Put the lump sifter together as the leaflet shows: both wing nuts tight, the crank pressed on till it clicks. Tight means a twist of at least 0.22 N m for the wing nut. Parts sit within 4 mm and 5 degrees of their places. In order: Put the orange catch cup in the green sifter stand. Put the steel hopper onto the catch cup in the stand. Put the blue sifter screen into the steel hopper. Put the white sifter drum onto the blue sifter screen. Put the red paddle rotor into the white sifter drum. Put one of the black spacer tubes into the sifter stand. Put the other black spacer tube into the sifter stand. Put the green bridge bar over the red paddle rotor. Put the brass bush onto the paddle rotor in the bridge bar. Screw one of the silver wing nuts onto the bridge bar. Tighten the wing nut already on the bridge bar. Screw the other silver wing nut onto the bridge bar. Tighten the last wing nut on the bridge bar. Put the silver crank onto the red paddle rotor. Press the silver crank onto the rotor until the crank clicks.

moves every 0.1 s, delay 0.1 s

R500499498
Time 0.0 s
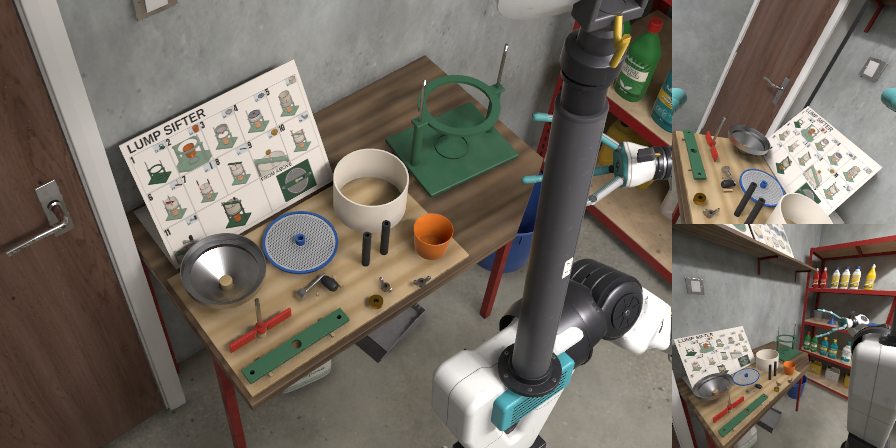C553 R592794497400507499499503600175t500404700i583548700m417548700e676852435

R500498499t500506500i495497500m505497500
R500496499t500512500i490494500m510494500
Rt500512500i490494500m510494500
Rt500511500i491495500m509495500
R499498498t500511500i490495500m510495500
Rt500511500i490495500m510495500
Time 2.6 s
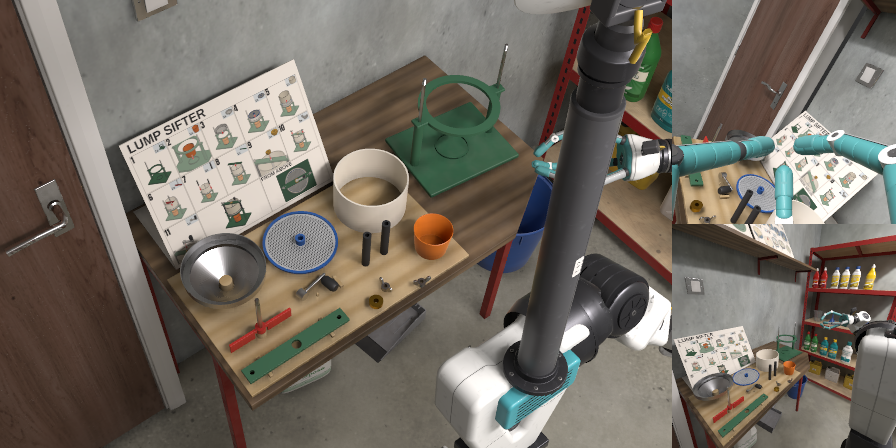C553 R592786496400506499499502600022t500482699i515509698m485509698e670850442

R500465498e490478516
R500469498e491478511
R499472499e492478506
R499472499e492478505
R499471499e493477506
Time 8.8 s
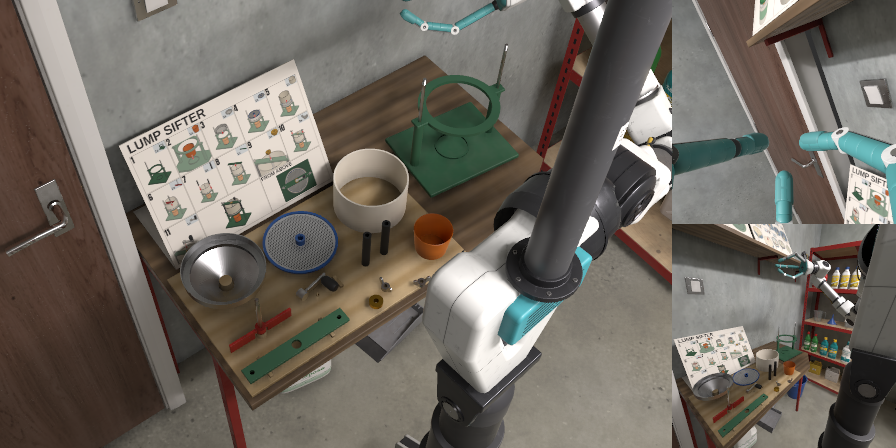C553 R524721524401508487501587550030t500479699i519511700m482511699e646772491

R452546535450520489500e519453515
R463551535455521490500e517455512
R475553534460522491500e515458509
R485550532466521492500e512462507
R492544527472519494500e509468505
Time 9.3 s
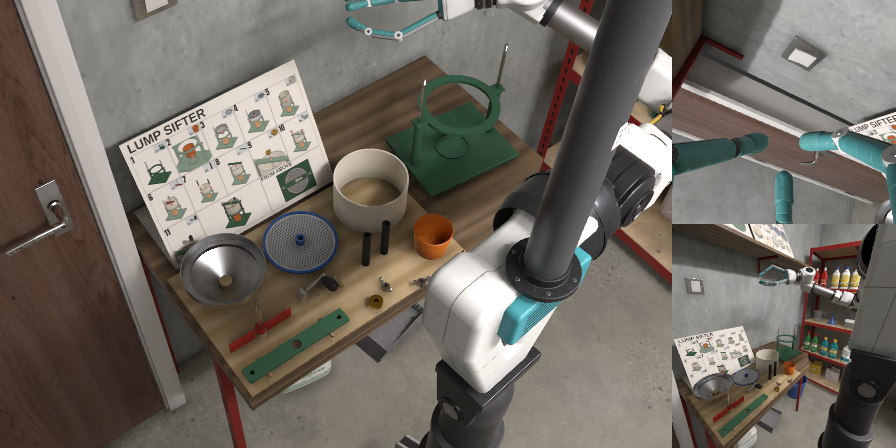C553 R507741540402520504519597483030t500479699i519511700m482511699e653753497

R497536522479516495500e508475503
R500525515486511497500e505482502
R500514508492507498500e503490501
R500506503
hold
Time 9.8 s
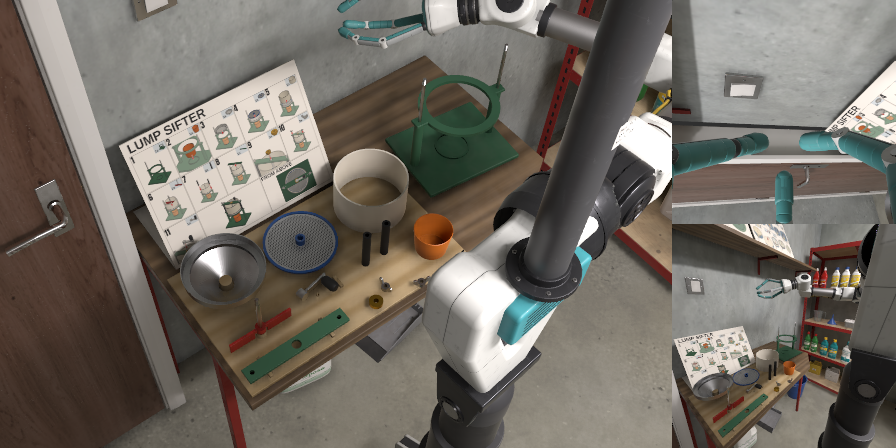C553 R507754549405527515518588456030t500479699i519511700m482511699e655745499

hold
hold
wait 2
R498498498
hold
R498497498
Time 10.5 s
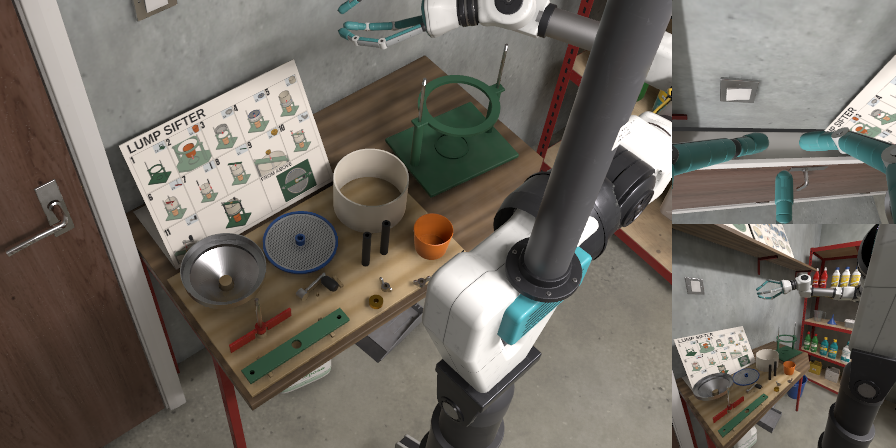C553 R507755549405527516518588456030t500479699i519511700m482511699e655745499

hold
hold
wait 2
R498498498499501501500
R496498498494502503500
R494497498488505506500
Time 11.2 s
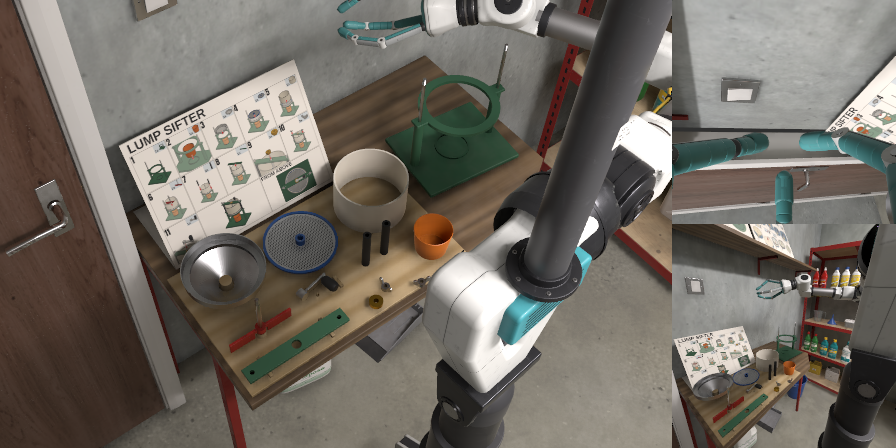C553 R506754549405527516517587454030t500479699i519511700m482511699e655745499

R493496499480508510500e500505498
R492496502472512514500
R493499506463517517500
R495505511455521519500
R500515517448525520500
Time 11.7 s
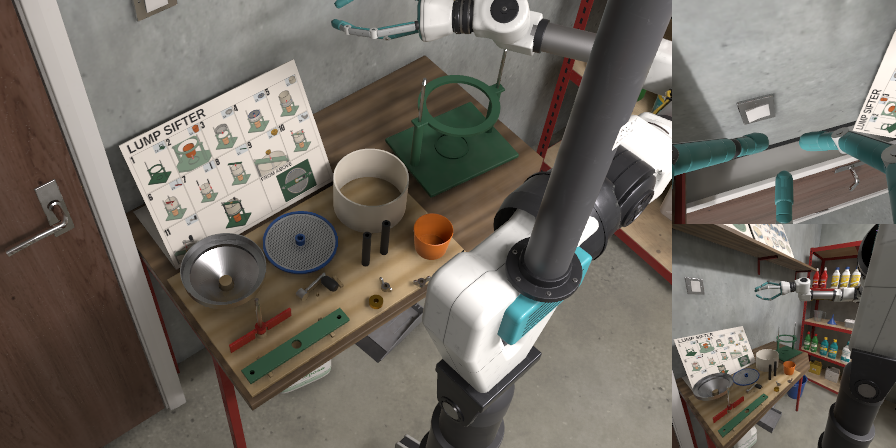C553 R504753552404517525491563423030t500479699i519511700m482511699e655745498

R506528522443529521500
R514544526438534521500
R523562526435538521500
R533580523433543519500e501513494
R543597516433547517500e501516493
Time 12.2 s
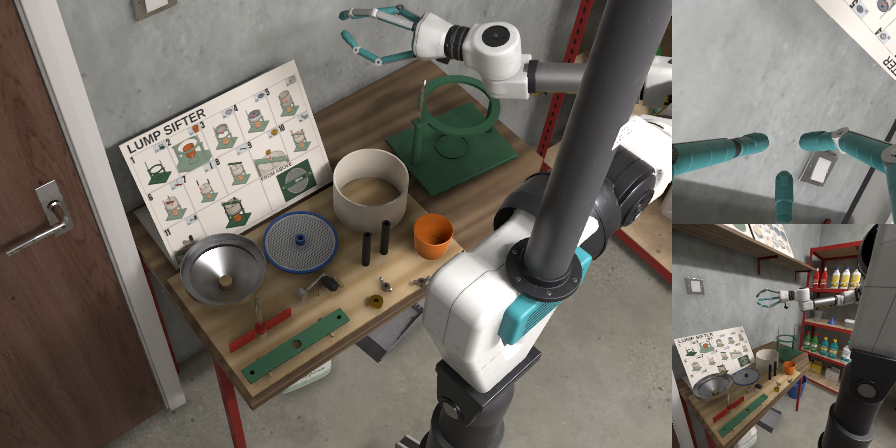C553 R511772564417522552444477420030t500479699i519511700m482511699e655747497

R551610504433551514500e499515495
R555619488435553511500e497519495
R554621470438554507500e493524496
R549617452442551503500e490529495
R541605438448547500500e487530496
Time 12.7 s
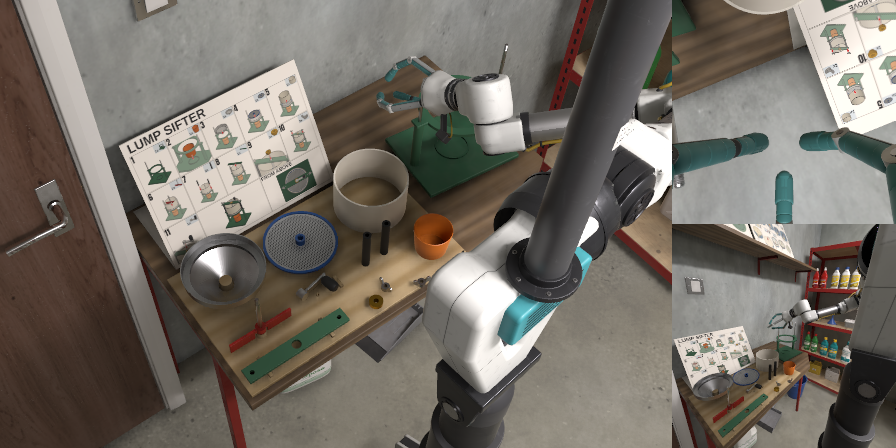C553 R534822560454565560428433518030t500479699i519511700m481511699e654757495

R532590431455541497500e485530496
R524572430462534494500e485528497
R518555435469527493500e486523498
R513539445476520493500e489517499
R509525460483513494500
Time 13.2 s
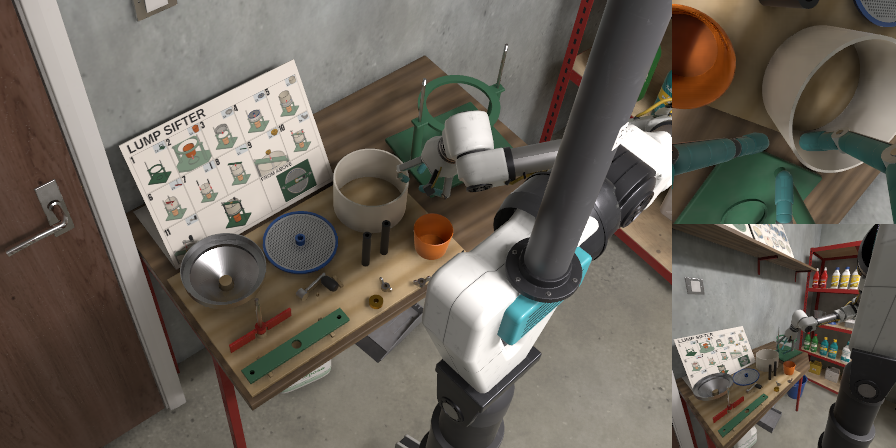C553 R546854532481592533449462577030t500479699i519511700m482511699e648768493

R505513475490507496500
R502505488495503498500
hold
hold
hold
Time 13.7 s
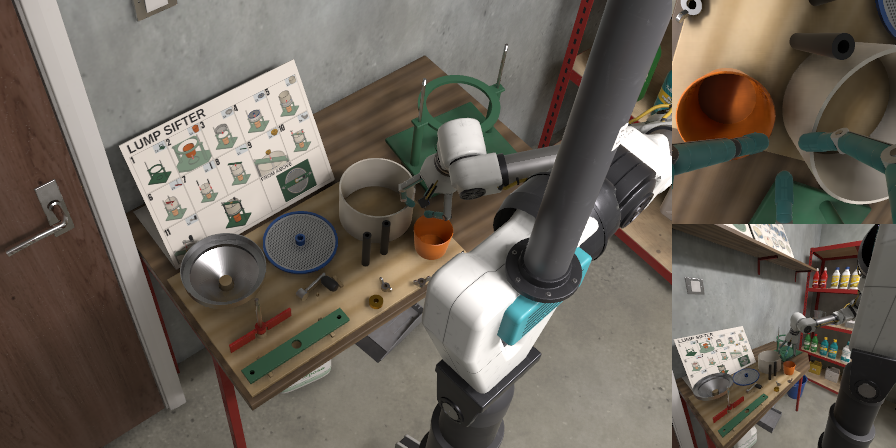C553 R548858526486596525453471583029t500479699i518510699m482511699e646770493

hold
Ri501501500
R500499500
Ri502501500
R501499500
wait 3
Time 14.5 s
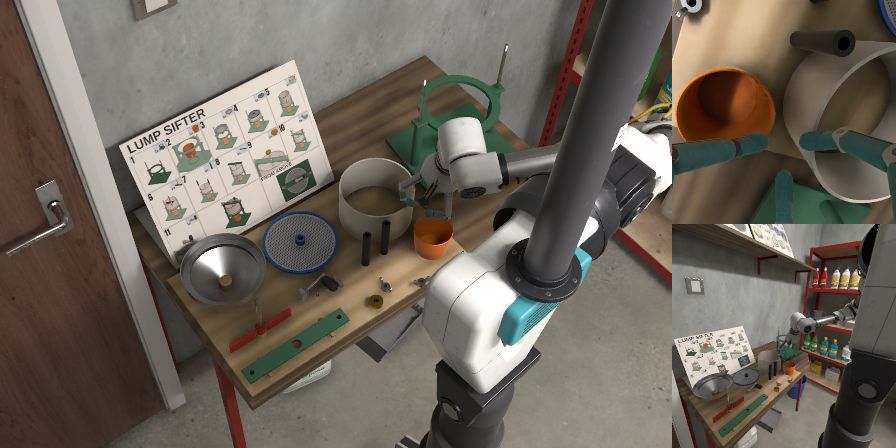C553 R548858526486596525453471583030t500479699i519511699m482511699e646770493

R500510498
R501520497
R501530495
R501533495i500500501
R501531495i499500500
R501526496
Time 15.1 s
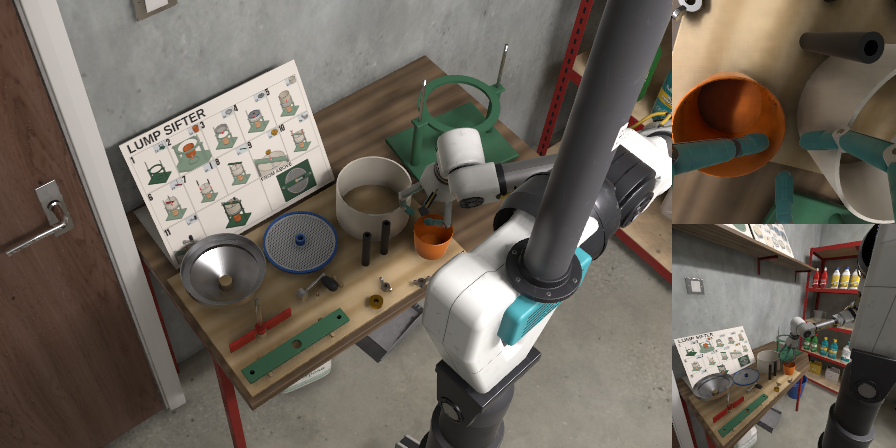C553 R549867525486596525453471583030t500479699i520511700m482511699e645775490

R501517497
hold
hold
hold
hold
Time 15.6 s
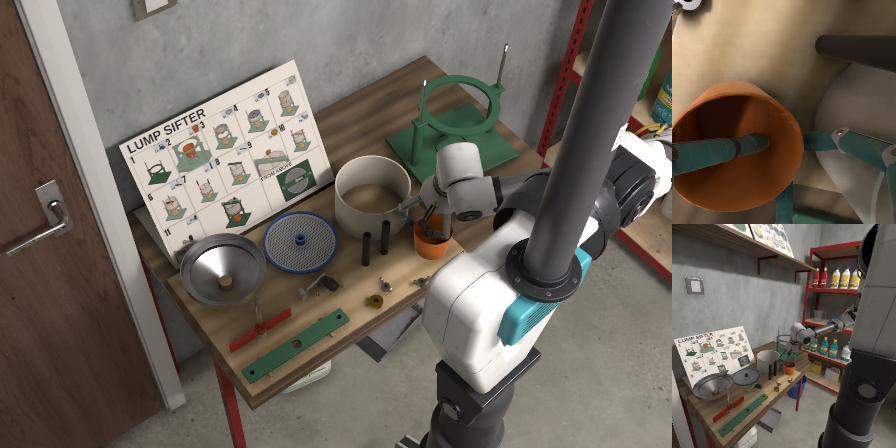C553 R549873525486596525453471583030t500479699i518511699m482511699e644777489

Rt500502500i498499500m502499500
Rt500504500i496498500m503498500
Rt500504500i496498500m503498500
Rt500504500i496498500m503498500
Rt500504500i496498500m503498500
Rt500504500i496498500m503498500
Rt500504500i496498500m503498500
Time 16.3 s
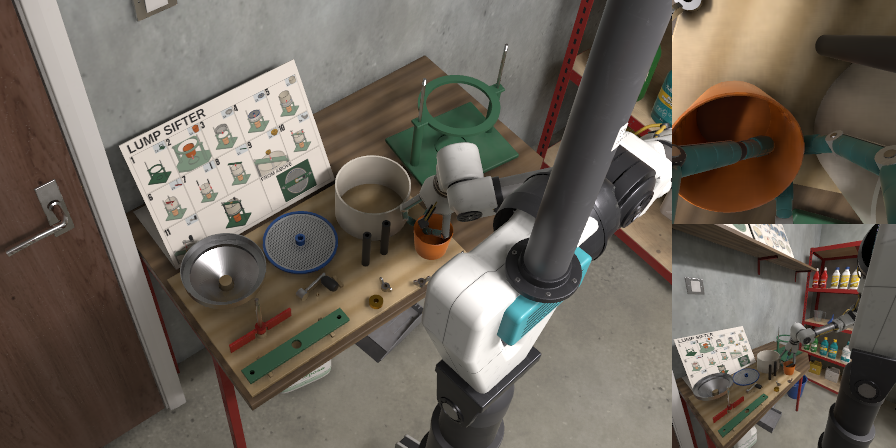C553 R549873525486596525453471583017t500485699i512507699m486508699e645777489

Rt500504500i496498500m503498500
Rt500504500i496497500m503498500
Rt500504500i496497500m503498500
Rt500504500i496497500m503498500
Rt500499500i501500500m503498500
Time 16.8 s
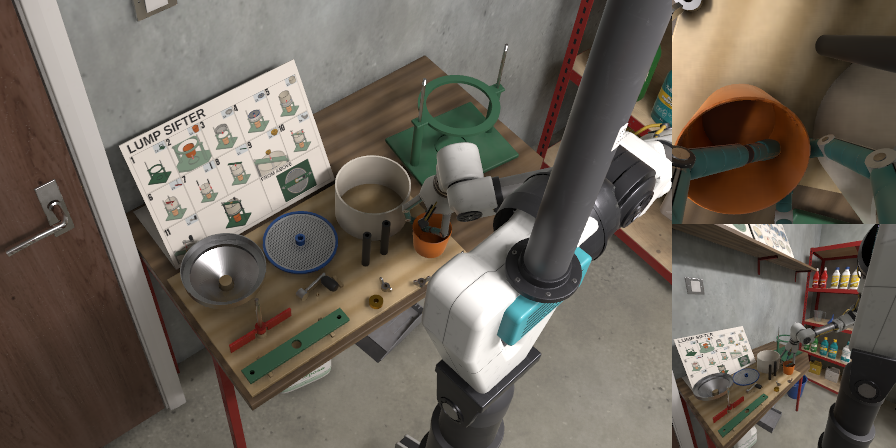C553 R549873525486596525453471583005t500491700i507504700m491505699e645777489

Rt500499500i501500500m504498501
Rt500504499i495496498m503498499
Rt500510497i487493495m509495496
Rt500515495i482489492m515491492
R500497499t500514494m516490492
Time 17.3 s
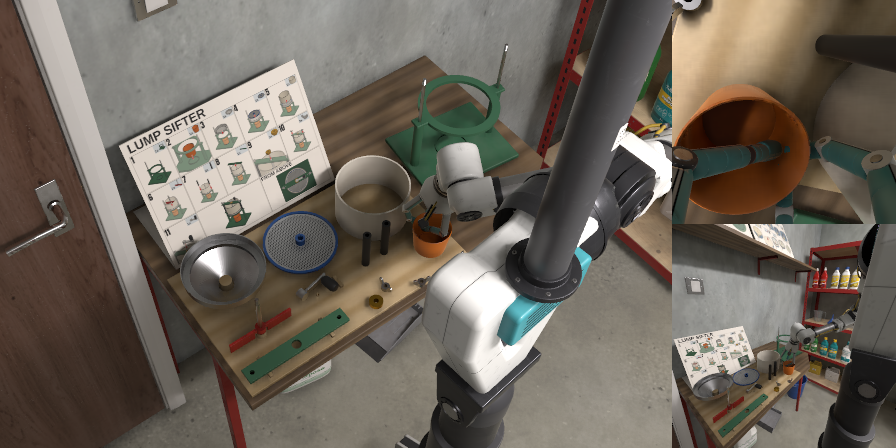C553 R549873525486596525453471583001t500493699i504504699m494504699e645777489

R500488499t500513495
R500476500
R501461503m514490493
R502451508i485489492
R505444518
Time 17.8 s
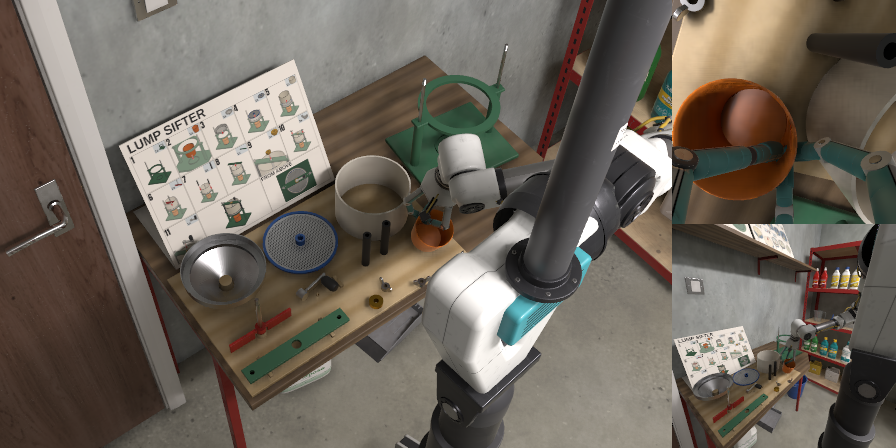C553 R549863526486596525453471583000t500493699i504503699m495503698e647772491

R508443527e513453521
R512444537
R514447543500500500500
R515450546
R515451548
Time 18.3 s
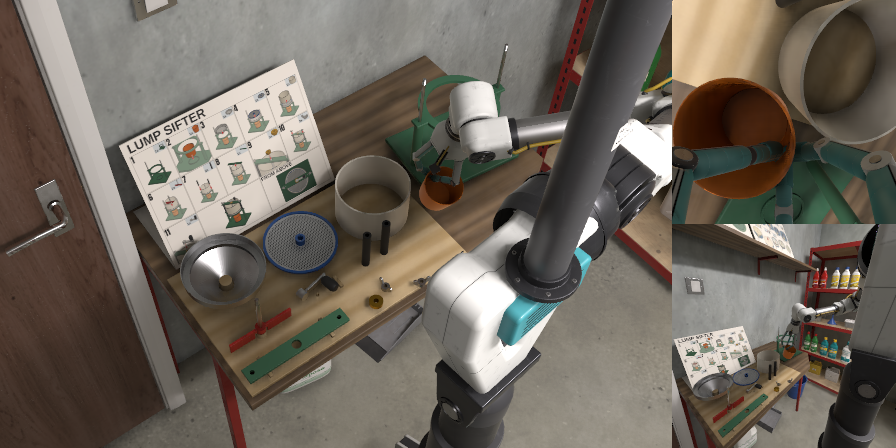C553 R554842541486596526453471583000t500493699i504503698m495503698e651754499

R515453549
R515455550t500513495i486489494m513492494
R517459553
R517463556
R518469559
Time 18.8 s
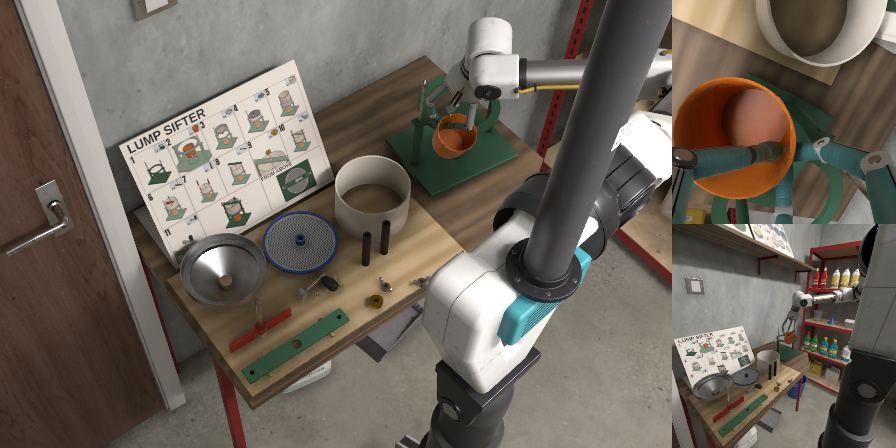C553 R560826560485596525453471583000t500493699i504503699m495503698e652743501

R519475560
R519485559
R518494555
R514510543
R510523530
